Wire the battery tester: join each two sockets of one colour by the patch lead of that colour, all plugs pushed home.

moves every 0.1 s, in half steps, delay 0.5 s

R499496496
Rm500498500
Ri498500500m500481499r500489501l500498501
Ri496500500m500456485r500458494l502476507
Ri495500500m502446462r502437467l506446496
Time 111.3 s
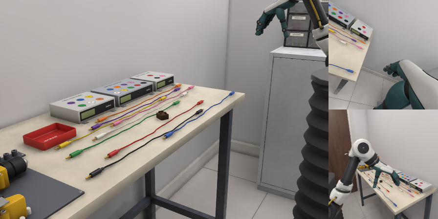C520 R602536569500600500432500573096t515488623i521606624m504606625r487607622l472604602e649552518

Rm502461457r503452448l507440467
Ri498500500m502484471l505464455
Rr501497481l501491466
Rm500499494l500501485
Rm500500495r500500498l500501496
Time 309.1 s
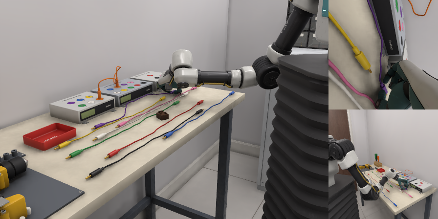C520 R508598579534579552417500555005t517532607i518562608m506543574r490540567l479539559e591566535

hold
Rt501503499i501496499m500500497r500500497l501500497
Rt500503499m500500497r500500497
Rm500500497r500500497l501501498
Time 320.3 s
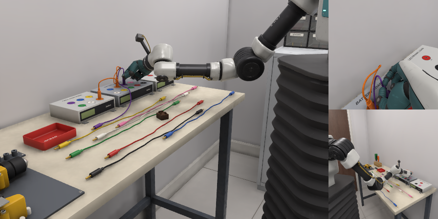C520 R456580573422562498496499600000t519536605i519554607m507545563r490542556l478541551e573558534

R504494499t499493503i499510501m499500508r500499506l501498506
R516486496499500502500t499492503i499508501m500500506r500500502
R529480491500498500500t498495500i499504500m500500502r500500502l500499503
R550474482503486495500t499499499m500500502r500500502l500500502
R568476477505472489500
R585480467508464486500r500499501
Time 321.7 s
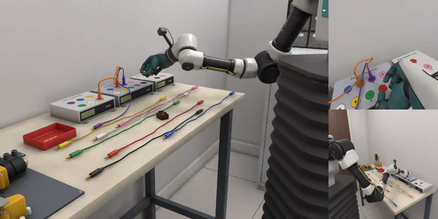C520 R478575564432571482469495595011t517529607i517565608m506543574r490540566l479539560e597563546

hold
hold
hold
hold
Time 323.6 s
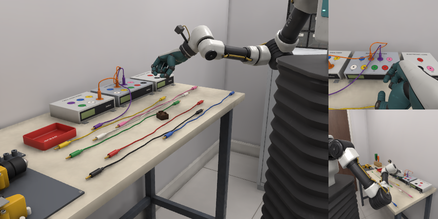C520 R491575551455582465436497576011t517529607i517565608m506543574r490540566l479539560e607554562

B535540526
B529533521
B522523516
B512512509
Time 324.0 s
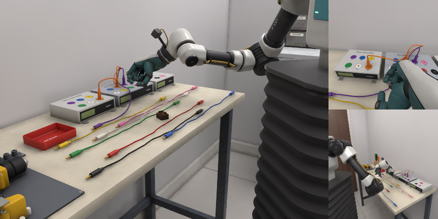C520 R470575518458583462430497571011t517529607i517565608m506543574r490540566l479539560e587555541

hold
hold
hold
hold
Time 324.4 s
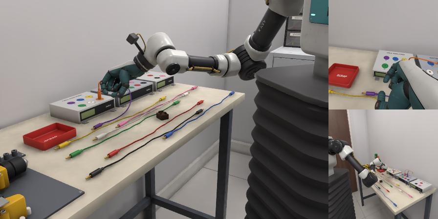C520 R454575489461583460425497566011t517529607i517565608m506543574r490540566l479539560e569554520

hold
hold
hold
hold
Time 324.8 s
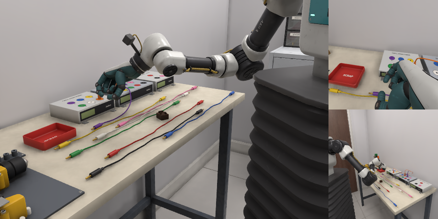C520 R453575487461582459424497565011t517529607i517565608m506543574r490540566l479539560e566553517

hold
hold
hold
R493514502503492497500
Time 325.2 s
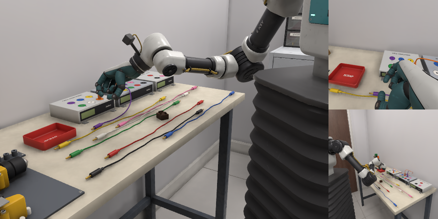C520 R453575486461582459424497565011t517529607i517565608m506543574r490540566l479539560e566554515

R488534507503484495500
R482550514506480493500
R479556515506478491500
R480548511506478491500
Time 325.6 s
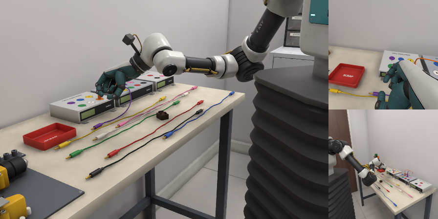C520 R453575487461582459424497565011t517529607i517565608m506543574r490540566l479539560e566554516

R486536507506480493500
R493518502505488497500
hold
hold
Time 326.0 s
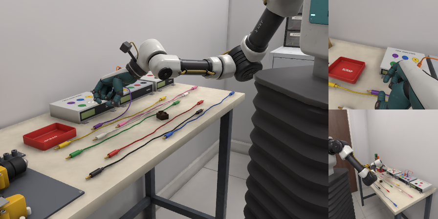C520 R450582489468585458418498557011t517529607i517565608m506543574r490540566l479539560e564554516

R500496500500500500500
hold
R501496498
R503504497
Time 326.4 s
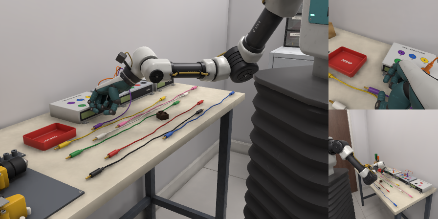C520 R448589490477587458412500547011t517529607i517565608m506543574r490540566l479539560e561554514

R505516497
R505528497501500498500
R503532497
R503528497
R502524499
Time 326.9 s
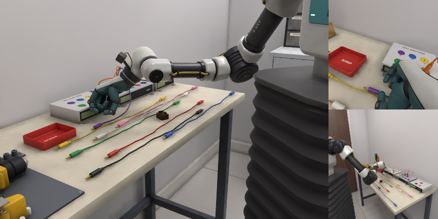C520 R448589490477587457412500547011t517529607i517565608m506543574r490540566l479539560e561554514

R502516499
R501512498
R501504498
R501502498
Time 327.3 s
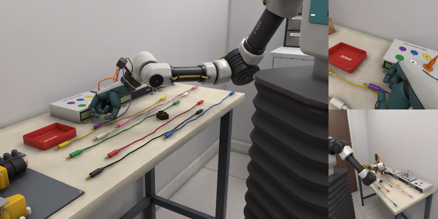C520 R449594490478588457412500547011t517529607i517565608m506543574r490540566l479539560e562556511

hold
Rt500501500
hold
hold
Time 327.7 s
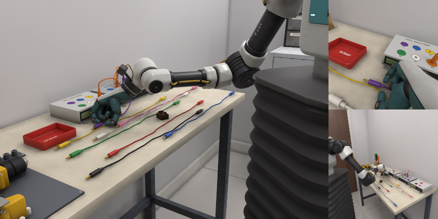C520 R449598490478588458412500547011t517529607i517565608m506543574r490540566l479539560e562558509

Rt500505500i500495500
Ri501495500
Ri501495500
Ri501495500
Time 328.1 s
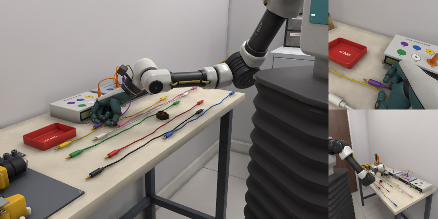C520 R449599490478588458412500547010t517529606i517565608m506543574r490540566l479539560e562558509

Ri501495500
Rt500502501i501495500
Rt500503501i500495500
Rt500502500i500495499
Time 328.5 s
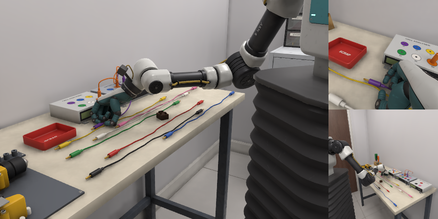C520 R449599490478588458412500547006t518532606i518562608m506543574r490540566l479539560e562558509

Ri500498498
Rt500504498i501496497m500500497r500500497l500500497
hold
Rm500500497r500500497
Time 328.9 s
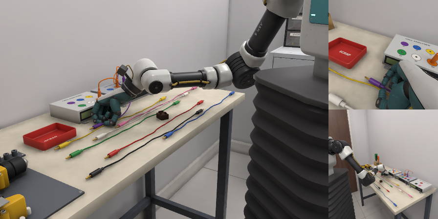C520 R449599490477588458412500547001t518534606i519556608m506544574r490540566l479539560e562558509

Rm500500497r500500497l500500498
Rm500500497l501501498
Rm500500497r500500497l501501498
Rt500504499m500500497r500501498l500501498
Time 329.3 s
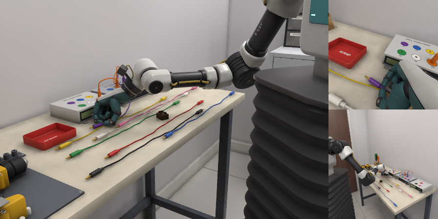C520 R449599490477588458412500547000t518535606i519553607m506544573r490540565l479539559e562558509

hold
Rm500501497r500501498l500501498
hold
hold
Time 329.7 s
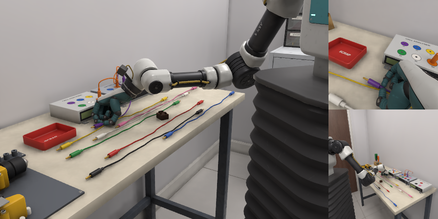C520 R449599490477588458412500547000t518535606i519553607m506544569r490540561l479540555e562558509

hold
hold
hold
R503494497t500506498i500495498r499501500
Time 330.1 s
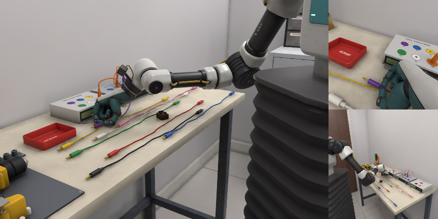C520 R449599490477588458412500547000t518535606i519553607m506544566r490541559l478541553e562558509

R505486495502500499500t500508497i501493497r499501499
R506476491515496498500t500506497i501494497m500500499l500500499
R507466489528494495500t501504499i501496498r500501499
R507458487537492493500
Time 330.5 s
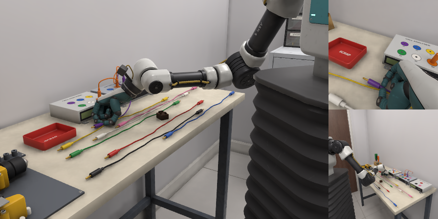C520 R449599490477588458412500547000t518535606i519553607m506545564r490541557l479542552e562558509

R507450489539492492500m500500501r500500501l500500501
R501444496539490492500
R495440503539490492500
R485440510539492492500
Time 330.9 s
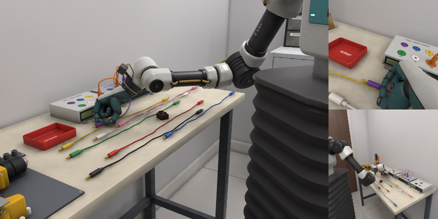C520 R449597489479589460412499547000t517536606i519552608m506545564r490542557l478542552e562558509

R477442517539492492500m500500501
R469448525539492492500
R463456531539490492500
R458464534539492492500
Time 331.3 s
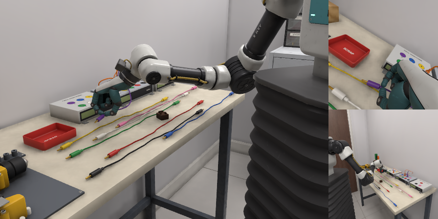C520 R451588489485597483409493541000t518536606i519552608m506545564r490542557l478542552e558561503

R453470535541492492500t500505498i500495498
R453476535541492494500t501505497i501494497m500500499r500501499l501500499
R453480535539490494500t501506497m500500498
R453484537539490494500t501507496i502492495
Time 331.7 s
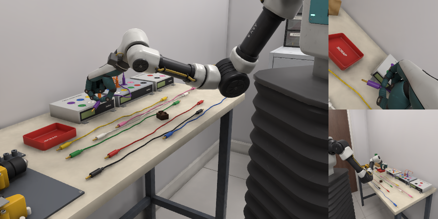C520 R447578493490599509406488533000t518536606i519552608m506545565r490542558l478542552e549561495

R451488535539492492500t501508496r500500499l500500499
R456492532541492494500t501509496
R459492529541492494500
R464496526539490494500t501509495
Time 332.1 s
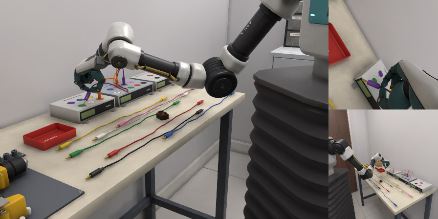C520 R438572501495594534404486524000t517536606i519552608m506545565r490542557l478542552e538558487

R470496521539490494500
R475498518539490494500
R478500513539492494500
R481500509539492494500t501508496i497494496
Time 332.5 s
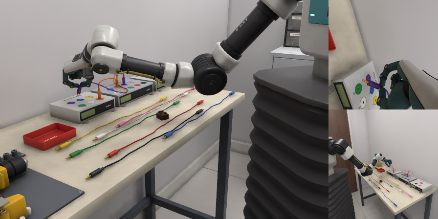C520 R428570510497582557402486514000t517536607i524551608m506545563r490543556l478542551e530554482

R486500507537492493500t501506497i497496497
R495498503526494496500t501505498i497496498l500500501
Rm500500501r500500501
hold
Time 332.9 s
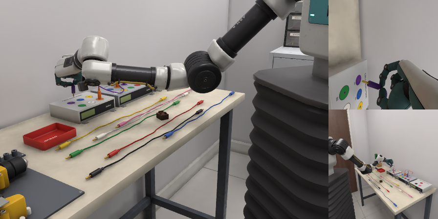C520 R421569515496564577401489505000t517536607i524551608m506545563r490543556l478542551e525552478

hold
hold
hold
hold
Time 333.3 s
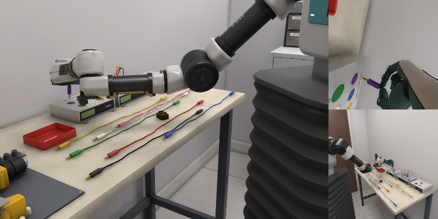C520 R418569517495545589400493498000t517536607i520552609m506545563r490543556l478542551e523551475

R504496499
hold
hold
hold
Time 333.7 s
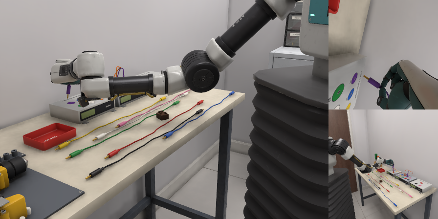C520 R418569517495544590400493497000t517536607i519552609m506545564r490543557l478542552e524551475

hold
hold
hold
hold
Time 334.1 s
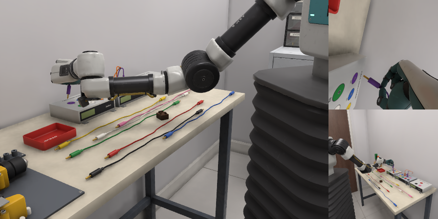C520 R418569517495544590400493497000t517536607i519552609m506545564r490543557l478542552e524551476

hold
R505500497513496497500
R506506493524492496500
R508512492533488494500
